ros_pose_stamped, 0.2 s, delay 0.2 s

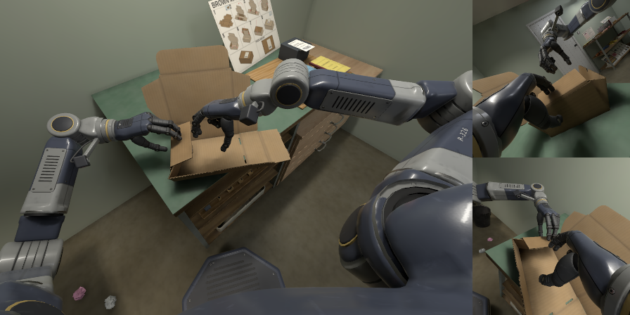R 420 -29 945, -5 33 -94, 67 71 21, 66, tips 15 6 125, 24 88 125, 6 88 126, -10 41 66, -21 39 60. L 486 89 895, -3 -66 -75, 4 75 -67, 58, tips 15 -11 124, 24 -83 126, 7 -83 125, -10 -40 66, -21 -39 60. Base. Head -14 54. Camera 104 -18 1298, 56 -14 -81, -25 -97 0
right_pose: {position: {x: 0.4205, y: -0.0293, z: 0.9455}, orientation: {x: -0.350, y: -0.922, z: -0.145, w: 0.084}}
right_gripper: {position: 0.0663}
right_thumb: {thumb_x: 0.0147, thumb_y: 0.0063, thumb_z: 0.1247}
right_index: {index_x: 0.0238, index_y: 0.0876, index_z: 0.1255}
right_middle: {middle_x: 0.0062, middle_y: 0.0877, middle_z: 0.1257}
right_ring: {ring_x: -0.0096, ring_y: 0.0405, ring_z: 0.0664}
right_little: {little_x: -0.0214, little_y: 0.0391, little_z: 0.0600}
left_pose: {position: {x: 0.4860, y: 0.0893, z: 0.8948}, orientation: {x: -0.025, y: -0.934, z: 0.356, w: 0.008}}
left_gripper: {position: 0.0576}
left_thumb: {thumb_x: 0.0151, thumb_y: -0.0105, thumb_z: 0.1240}
left_index: {index_x: 0.0239, index_y: -0.0832, index_z: 0.1256}
left_middle: {middle_x: 0.0068, middle_y: -0.0831, middle_z: 0.1249}
left_ring: {ring_x: -0.0097, ring_y: -0.0402, ring_z: 0.0660}
left_little: {little_x: -0.0214, little_y: -0.0393, little_z: 0.0598}
base: {forward: 0.0000, left: 0.0000, turn_left: 0.000}
head: {pan: -0.251, tilt: 0.950}

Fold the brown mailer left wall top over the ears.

right_pose: {position: {x: 0.4044, y: 0.0070, z: 0.9397}, orientation: {x: -0.405, y: -0.873, z: -0.259, w: 0.080}}
right_gripper: {position: 0.0662}
right_thumb: {thumb_x: 0.0149, thumb_y: 0.0065, thumb_z: 0.1247}
right_index: {index_x: 0.0238, index_y: 0.0869, index_z: 0.1255}
right_middle: {middle_x: 0.0062, middle_y: 0.0876, middle_z: 0.1257}
right_ring: {ring_x: -0.0097, ring_y: 0.0406, ring_z: 0.0665}
right_little: {little_x: -0.0211, little_y: 0.0391, little_z: 0.0602}
left_pose: {position: {x: 0.4857, y: 0.0899, z: 0.8928}, orientation: {x: -0.025, y: -0.935, z: 0.353, w: 0.009}}
left_gripper: {position: 0.0556}
left_thumb: {thumb_x: 0.0152, thumb_y: -0.0106, thumb_z: 0.1240}
left_index: {index_x: 0.0235, index_y: -0.0835, index_z: 0.1254}
left_middle: {middle_x: 0.0057, middle_y: -0.0790, middle_z: 0.1260}
left_ring: {ring_x: -0.0098, ring_y: -0.0403, ring_z: 0.0664}
left_little: {little_x: -0.0213, little_y: -0.0392, little_z: 0.0599}
head: {pan: -0.248, tilt: 0.949}
